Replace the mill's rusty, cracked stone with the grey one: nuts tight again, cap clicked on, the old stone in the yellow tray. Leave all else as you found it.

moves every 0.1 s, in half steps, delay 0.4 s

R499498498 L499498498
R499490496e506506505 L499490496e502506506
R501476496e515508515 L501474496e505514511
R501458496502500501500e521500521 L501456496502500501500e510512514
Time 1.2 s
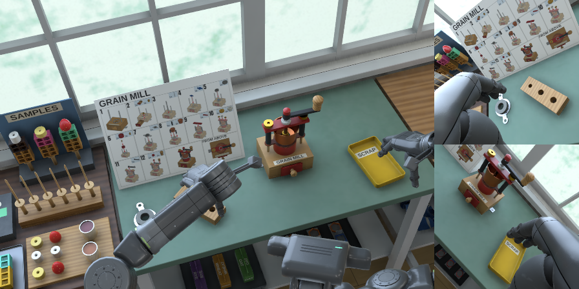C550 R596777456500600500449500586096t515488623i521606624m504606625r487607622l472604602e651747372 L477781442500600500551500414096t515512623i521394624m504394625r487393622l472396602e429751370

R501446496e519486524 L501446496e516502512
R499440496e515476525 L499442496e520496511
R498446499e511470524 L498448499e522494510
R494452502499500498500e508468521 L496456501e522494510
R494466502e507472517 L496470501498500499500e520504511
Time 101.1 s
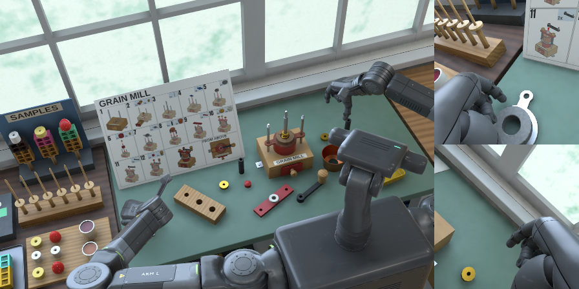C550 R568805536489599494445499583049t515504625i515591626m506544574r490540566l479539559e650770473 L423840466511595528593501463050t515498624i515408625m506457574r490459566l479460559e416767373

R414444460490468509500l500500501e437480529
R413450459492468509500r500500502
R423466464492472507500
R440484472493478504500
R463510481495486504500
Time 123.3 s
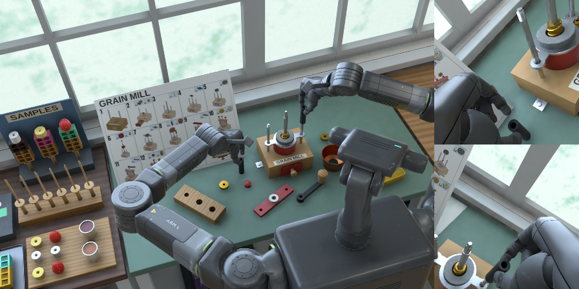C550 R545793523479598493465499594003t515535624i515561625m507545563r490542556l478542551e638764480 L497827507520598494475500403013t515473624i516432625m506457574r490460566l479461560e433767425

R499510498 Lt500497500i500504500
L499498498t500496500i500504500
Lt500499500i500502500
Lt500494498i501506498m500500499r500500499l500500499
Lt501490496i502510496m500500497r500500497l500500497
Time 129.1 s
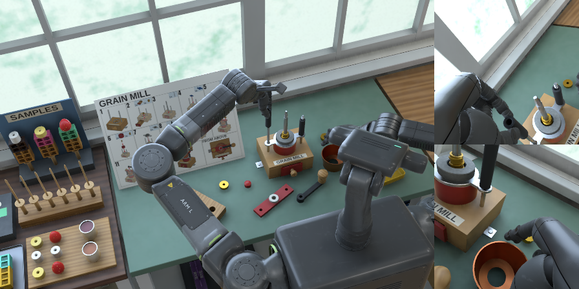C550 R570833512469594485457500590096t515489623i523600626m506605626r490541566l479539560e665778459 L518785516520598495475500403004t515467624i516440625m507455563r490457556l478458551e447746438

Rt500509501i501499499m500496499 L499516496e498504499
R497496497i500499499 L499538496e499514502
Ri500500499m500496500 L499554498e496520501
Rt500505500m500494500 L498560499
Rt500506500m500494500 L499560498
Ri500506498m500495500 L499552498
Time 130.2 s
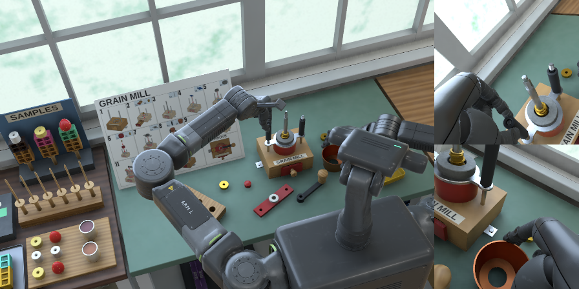C550 R570833512469594485457500590080t515501624i523597627m506595625r490541566l479539560e665778459 L518801516520598495475500403004t515467624i516440625m507455563r490457556l478458551e446754438

Rt500502500m501500500
Rt500508501i500498501m500499500l500500499
Rt500513501i500495501m500497500r500500497l501500497
Rt500514501i500494502m500493500
Rt500511500m500491499r500500497 Lt500490497i501508498m500500501
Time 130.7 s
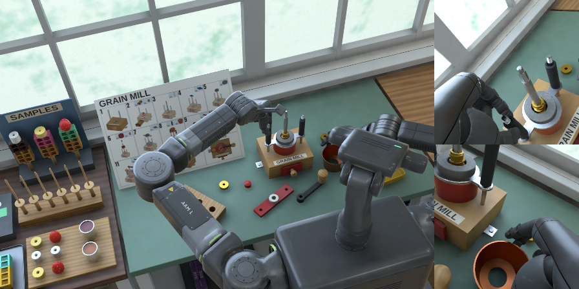C550 R570833512469594485457500590081t515500624i523603625m506589625r490541566l479539560e665778459 L518804516520598495475501403004t516467624i516440625m507455563r490457556l478458551e446755438

Ri500497501m500489499r500500497l501500497 Lt500501501i500495502m499503512r500500501
Lt499518503i502479503m498496536r500501502l500501501
Rt500510500r500500497 Lt499535501i505462500m498463557r500503506
Rr500500497l500500498 Lt500541498i504463498m502439549r500502508l500501504
Li503480498m503443526l501502507
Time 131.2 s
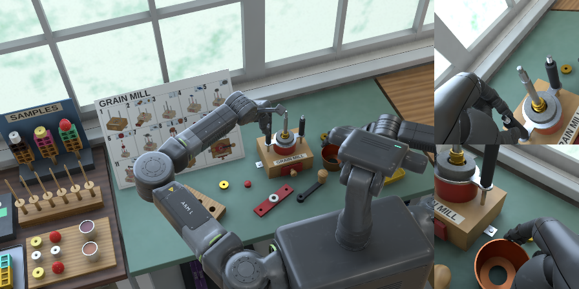C550 R570833512469594485457500590074t516505625i523598627m506591625r490541563l479539557e665778459 L518804516520598495475500403004t516467624i516440625m507455563r490457556l478458551e446755438

Rr499501497l500501498 Lt500515497i503492498m500469505r500500504
Li503495498m500488499r500500502l500500503
Lt500502499l500500502
Rr500501499l500501499 Li501494498
R499490498 L497490497t500496501i501502500m500506500
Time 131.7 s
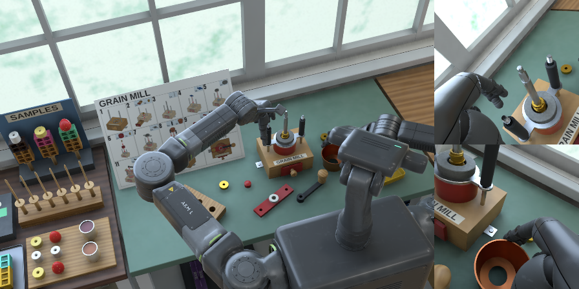C550 R570833512469594485457500590074t516505625i523597627m506590625r491540558l479539553e665778459 L518804516520598495475500403094t516509624i521398626m507400626r490459564l478461557e446755438

R499476498 L497476497t500490501i500509500m500512500
R498454499500496500500t499511500r500501499l500501499 L499454496500496500500t500485501m500513500
R495432497500492500500e500472506 L500432494501490502500t500486500i500505498m500512500e506458498
R491410498500486500500e497466511 L502426485501484502500t499488500i500507499m500512500e506448492
R485398500500484500500e492466515 L502434470501480504500t499493500i500511500m500511500
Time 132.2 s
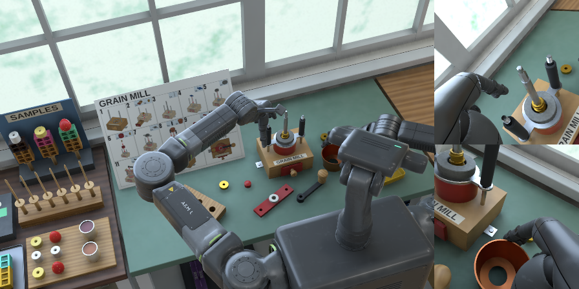C550 R570832512469594485457500590074t516505625i523597627m506590625r490542557l479541552e665778459 L518803516520598495475500403096t515510623i524401626m507397625r490459565l478461560e446754438

R478392504500484500500 L501460454502476506500t500493500i500506500m500505500
R472392504500484500500 L503484439502472506500t500496500i500505500m500504500
R466394506500484500500 L504514426500470506500t500497500i500501500m500501500
R458396506500484500500 L506538419498466507500t500493500i500503500m500504500r500500499l501500498
R450400508500484500500 L506558419498464507500t500499500i500501500m500501500r500501501l501500500
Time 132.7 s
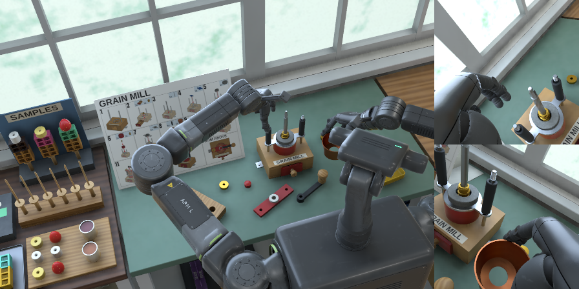C550 R568813512470594482449500586074t515505625i523597627m506590625r490543556l478542551e664770462 L519788512518598498487501401060t515491624i523415626m507416625r490459565l478461560e446743436

R443404510500484500500e439462547 L507570425498462507500t500501500
R434410511500484500500 L506580434498462509500r500500501l500500501
R427418513502484499500 L504584443496462509500e538520537
R420430513502484499500 L504590451496462507500e548528542
R415444514500484500500 L505592459496462507500
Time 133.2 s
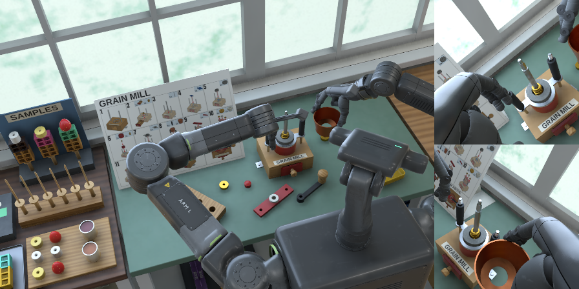C550 R559787514473594478437500578074t515505625i523597627m506590625r490543556l478542551e652763472 L520796494512599503515501401051t515485624i523418625m507420625r490460566l479461559e446741435

R422470512500488500500 L503594468496462507500
R436494510501490502500 L502590477495464506500
R458516506502492501500 L501582483495468506500e546554530
R478530502 L501562489497476505500
R491528498500498500500 L503536495499484502500
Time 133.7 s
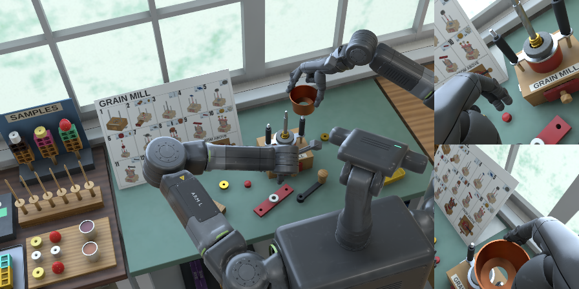C550 R539770518477594474426501568074t515505625i523597627m506590625r490543556l478542551e631755482 L521819481504600503547500412054t515487624i523418625m507419625r490460566l479461560e457750445

L501514498
L499502498
L498498499
hold
R499500498t501513500i500498501m500488499 L499500498t500497500i500503500m500503500
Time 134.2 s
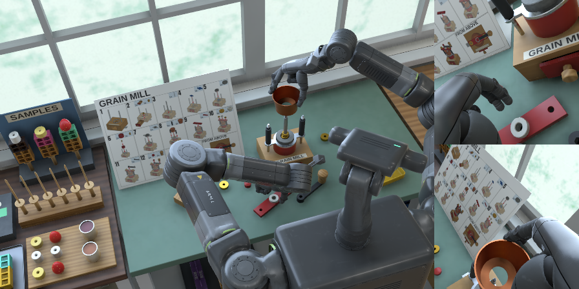C550 R532775520478594473423500564074t515505625i523597627m506590625r490543556l478542551e626758484 L521835479500600500565500424054t515487624i523418625m507419625r490460566l479461560e464760450

R501508498501500502500t501515500i500497501 L498508499t500495500i500505500m500505500
R503520495499498504500m500487499 L497518497t500495500
R501540496499498504500t501516500 L497526497t500496500i500505500m500505500
R499556496e513528496 L499528498t500496500i500505500m500505500
R499570498e513530496 L499520498t500496500i500505500m500505500
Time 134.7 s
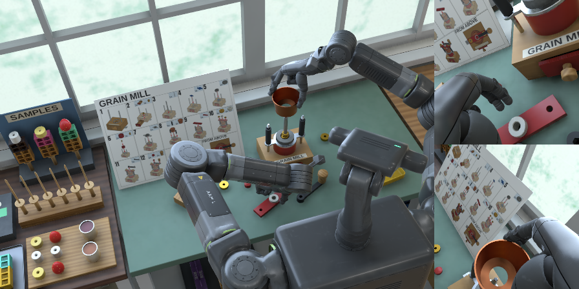C550 R532775520478594473423500564073t515505625i523596627m506590625r490543556l478542551e627758484 L521835479500600500565500424051t515486624i523420625m507420625r490460566l479461560e464760450

R499574498 L499508498t500496500i500505500m500505500
R499574496 L499502498t500496500i500505500m500505500
R499570496 Lt500496500i500505500m500505500
R499554498 Lt500496500i500505500m500505500
R499540498 Lt500501500i500506500m500499500
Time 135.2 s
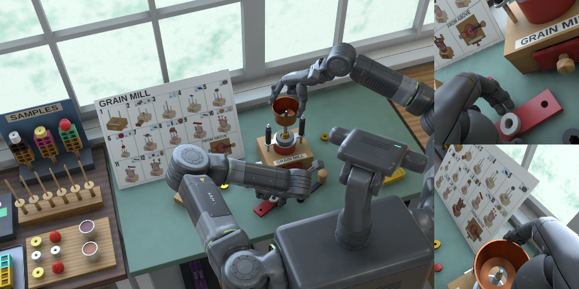C550 R532789519476593473423499563073t516505625i524596627m506590626r490543556l478542551e630766483 L521841479500600500565500424037t515480624i523428625m507428625r490460566l479461560e464764450

R499524498 Lt500496499i500502499m500502499
R499520498t499515499m500487498 Lt501489497i500504498m500505498r500500498l500500498
R499508498 Lt502481496i499506498m499508498r500500497
R499502496 Lt502482496i499508498m499508497l501500497
R499498496 Lr500500497
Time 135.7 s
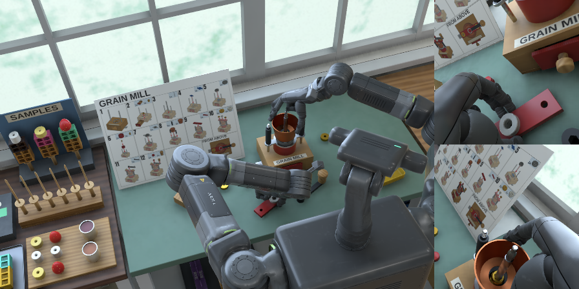C550 R532804519476593473423499563073t516505625i524596627m506590626r490543556l478542551e631773482 L521842479500600500565500424031t515479625i524433626m507432626r490460566l479461560e464764450

Li499509498r500500497l501499497
Lt501483496m500508497r500500497
Rt500508500i500499500m500494499 Lr500500497l500500498
Rt500500501i499500500m500499500 Lr500500497l500500498
Rt500499500i500501500m500501500
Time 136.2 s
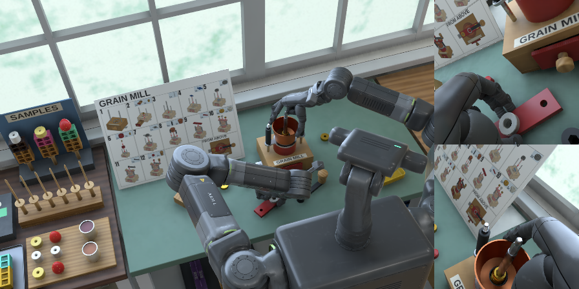C550 R532806519476593473423498563073t515505624i524596627m506590625r490543556l478542551e632774482 L521842479500600500565500424028t515476624i524433625m506433625r490460563l479461556e464764450

Rt500499500i500502500m500501500 Lr500499497l500499498
Rt500499500m500502500
Rt500498500m500503500
R499490498t500487499i500503499m500511500r500500503l500499503 L499490496r499499499l500499499
R499476498t500487499i500505499m500511500r500499504 L499474496
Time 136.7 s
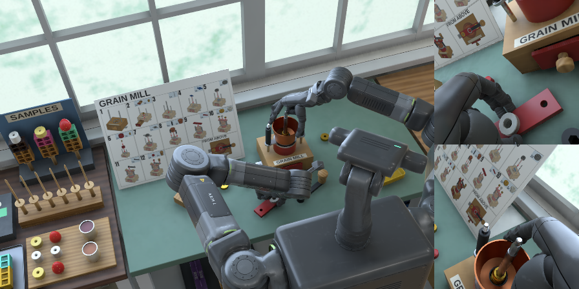C550 R532806519476593473423499563077t515503624i523598627m506592625r490543556l478542551e631774482 L521842479500600500565500424028t515476624i524433625m506433625r491459558l479460552e464764450

R499460498i500506498r500498507l501498506 L501448502501504502500e495462497
R502446499504498499500l500499504 L502422506501510502500r500498499e488442493
R514444504505496496500i500503499r500500504l500500503 L504398515500516500500e486430487
R531458514507492494500r500500502l500500502 L507390523500518500500e483432484
R549478525508490493500r500500502 L508386535500518500500e487434483
R569502536510488491500i500502499 L513390544500518500500e494442485
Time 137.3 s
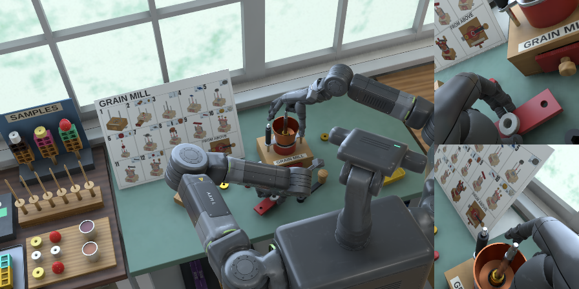C550 R532801519476593473423499563096t515489624i523602626m506604625r490541561l478540555e631770482 L521835479500600500564500423028t515476624i524433625m506433625r490458556l478459551e463758449

R579524542512486490500i501500500r500500502l501500501 L515392552500518500500e500444485
R579544542514486490500i500499500 L517396558500520500500e507452490
R573562537514486490500i500501500e527520486 L517402566500520500500e516460491
R564572534514486490500l500499501e523522487 L519408572500518500500
R556580529516484491500e519526486 L521412579502518499500
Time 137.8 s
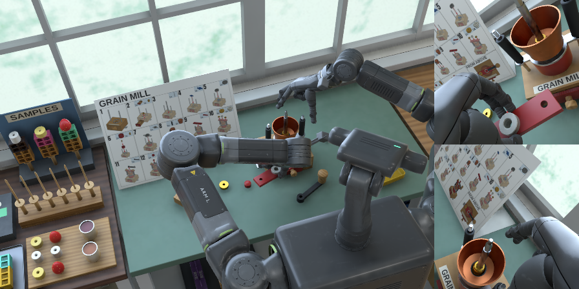C550 R544795526484596478418499557096t515489623i523604625m506604625r490541565l478540558e636768481 L523808488500600500551500414028t515476624i524433625m506433625r490457556l478459551e461742445

R546594522516484491500e513536488 L522426583502518499500
R534594515516486491500 L521444579502516499500
R523596508514486492500 L516472564502514499500
R511582503513488494500 L509500545502510499500
R504564501511490495500 L503522524502506499500
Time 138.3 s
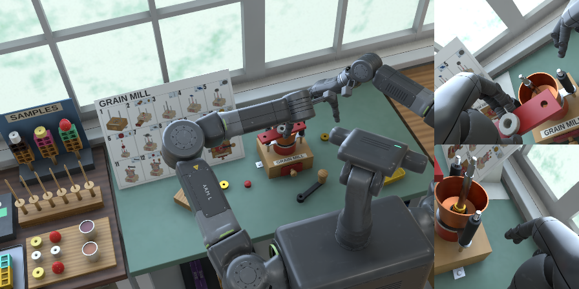C550 R562813535494599489411499545096t515489623i523602625m506604625r490541566l479539560e642775477 L528785506500600500536500407028t515476624i524433625m506433625r490457556l478459551e468733446

R499538498508494498500 L500526508500504500500
L500514500
L499502498
L499498496502500499500
hold
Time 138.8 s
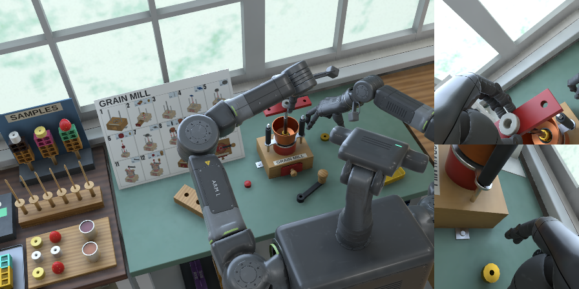C550 R566834538500600499406500535096t515489623i523603625m506604625r490541566l479539560e642783475 L532783519500600500527500404028t515476624i524433625m506433625r490457556l478459551e473736449

hold
Rt500502501i500499500m500497500 L498508499502500499500
Rt500507501i500493500m500492500 L498520499503500497500
Rt500512501i500490500m500488500 L495528497
Rt500512500m500488500 L495526497
